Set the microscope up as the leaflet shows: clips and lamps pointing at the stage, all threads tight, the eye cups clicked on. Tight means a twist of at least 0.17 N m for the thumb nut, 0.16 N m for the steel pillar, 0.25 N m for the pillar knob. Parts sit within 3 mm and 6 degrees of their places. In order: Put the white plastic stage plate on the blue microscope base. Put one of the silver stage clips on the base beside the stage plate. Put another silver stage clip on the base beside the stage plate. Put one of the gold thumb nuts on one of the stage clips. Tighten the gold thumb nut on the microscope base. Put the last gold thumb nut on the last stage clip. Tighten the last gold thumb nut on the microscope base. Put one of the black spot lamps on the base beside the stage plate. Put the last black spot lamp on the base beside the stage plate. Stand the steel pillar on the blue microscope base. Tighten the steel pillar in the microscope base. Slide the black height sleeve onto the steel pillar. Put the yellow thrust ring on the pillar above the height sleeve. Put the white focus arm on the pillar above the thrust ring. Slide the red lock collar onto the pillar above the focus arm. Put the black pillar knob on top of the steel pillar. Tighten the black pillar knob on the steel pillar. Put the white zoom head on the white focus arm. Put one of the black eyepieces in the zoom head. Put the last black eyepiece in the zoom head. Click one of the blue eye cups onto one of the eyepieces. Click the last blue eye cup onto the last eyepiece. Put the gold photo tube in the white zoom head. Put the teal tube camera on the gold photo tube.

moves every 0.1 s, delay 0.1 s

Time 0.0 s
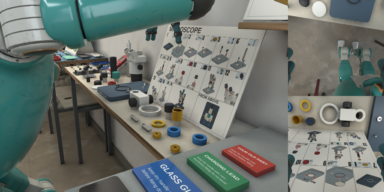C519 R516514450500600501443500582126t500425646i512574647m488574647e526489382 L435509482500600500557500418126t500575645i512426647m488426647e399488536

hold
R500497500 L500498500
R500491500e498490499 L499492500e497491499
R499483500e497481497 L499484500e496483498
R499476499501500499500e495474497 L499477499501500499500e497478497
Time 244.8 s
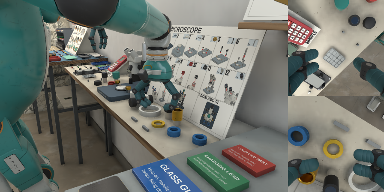C519 R510563412500600500413500549047t500467630i512532630m488532630e480492344 L439532557500600499460499408054t500536646i512465646m488465647e368463575

R504504501500501500500
R503503501
hold
hold
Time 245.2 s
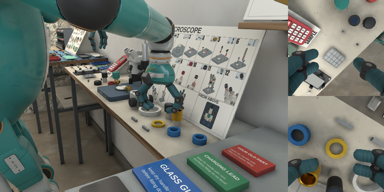C519 R512565412500600500413500550047t500467630i512532630m488532630e480493345 L440532557500600499460499408054t500536646i512465646m488465647e368463575

hold
R499508499
R498515498
R498519498
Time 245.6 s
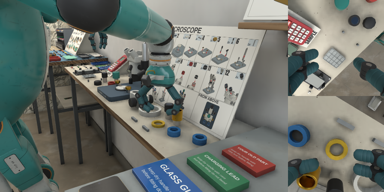C519 R511568412500600500413500550047t500467630i512532630m488532630e480494345 L440532557500600499460499408054t500536646i512465646m488465647e368463575

R499519499
R499516499
R500510499
R500505500
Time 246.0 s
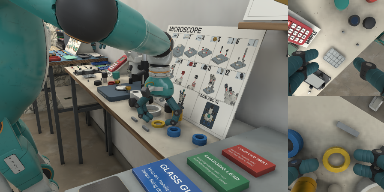C519 R511575411500600500413500550047t500467630i512532630m488532630e479498346 L440532557500600499460499408054t500536646i512465646m488465647e368463575

hold
hold
Rt500503500i500496500m500496500
Rt500504500i500495500m500495500
hold
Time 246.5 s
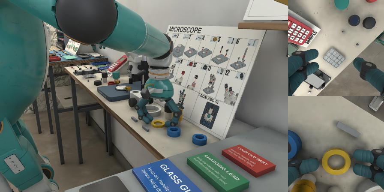C519 R511576411500600500413500550045t500469630i512530630m488530630e479498346 L440532557500600499460499408054t500536646i512465646m488465647e368463575

Rt500506500i500495500m500495500
Ri500495500m500495500
Ri500495500m500495500
Rt500498499i500495500m500501500
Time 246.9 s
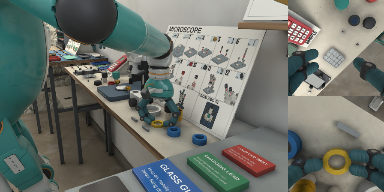C519 R511576411500600500413500550035t500474630i512525630m488526631e479498346 L440532557500600499460499408054t500536646i512465646m488465647e368463575

Rt500499499i500499500m500499500
Rt500502498i500499499m500498499
hold
Rt500503500m500497500
Rt500503500i500498500
Rm500497500
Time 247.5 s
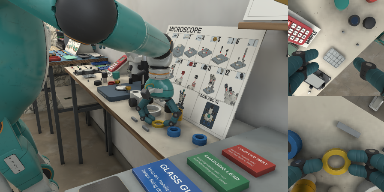C519 R511576411500600500413500550034t500473629i512523630m488525631e479498346 L440532557500600499460499408054t500536646i512465646m488465647e368463575

Rt500503499m500496498
Rt500504499
Ri500497499
Rt500505499
R500500500
R500496500
R500491500
R501485501
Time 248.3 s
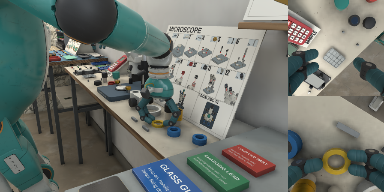C519 R511575411500600500413500550034t500473630i512523631m488525631e479498345 L440532557500600499460499408054t500536646i512465646m488465647e368463575

R500481501
R500480500
R500482500
R500489500
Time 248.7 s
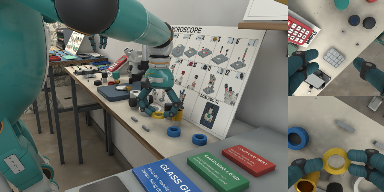C519 R511567411500600500413500550034t500473630i512523631m488525631e479494344 L440532557500600499460499408054t500536646i512465646m488465647e368463575

hold
hold
R499495507
R499488514
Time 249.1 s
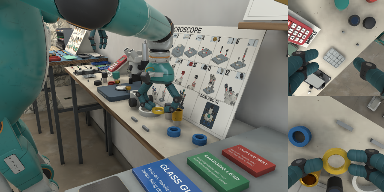C519 R511565411500600500413500550034t500473630i512523631m488525631e480493344 L440532557500600499460499408054t500536646i512465646m488465647e368463575

R498481523
R497477530499500500500
R496474533
R497473534
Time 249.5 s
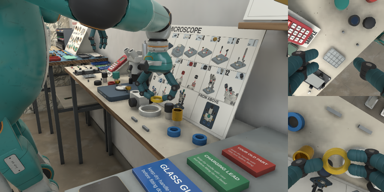C519 R510557421500600500413500550033t500473630i512523631m488525631e484493350 L440532557500600500460500408054t500536646i512465646m488465647e368463575

R497472534
R496472534
R497472534
R497472535e513490533
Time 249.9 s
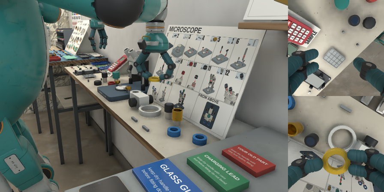C519 R508544435500600499413501550033t500473630i512523631m488525631e490492363 L440532557500600500460500408054t500536646i512465646m488465647e368463575

R497472535e514481533
R497472534e512478533
R496473534e510475533
R496472534500500500500e509470533
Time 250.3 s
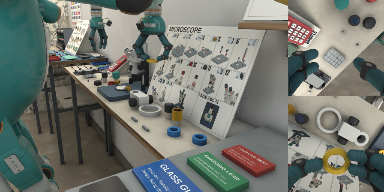C519 R507532451500600499413501550033t500473630i512523631m488525631e496485378 L440532557500600499460499408054t500536646i512465646m488465647e368463575

R497472534e507472534
R497473534e503478535
R497474536e500475536
R496478538e498477538 L500500500
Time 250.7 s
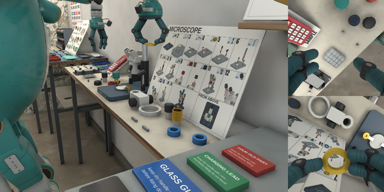C519 R505519466500600499413501550033t500473630i512523631m488525631e498474393 L440532557500600499460499408054t500536646i512465646m488465647e368463575

R496485540
R496491542
R496498543500500499500
R495505543
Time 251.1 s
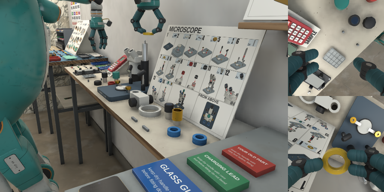C519 R503512484500600498413501550033t500473630i512523631m488525631e496467411 L440532557500600499460499408054t500536646i512465646m488465647e368463575

R495508542
R496509539
R497508530
R498505519
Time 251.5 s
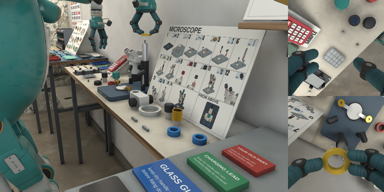C519 R501515502500600498413501550033t500473630i512523631m488525631e489466430 L440532557500600500460500408054t500536646i512465646m488465647e368463575

R500502509
hold
hold
hold
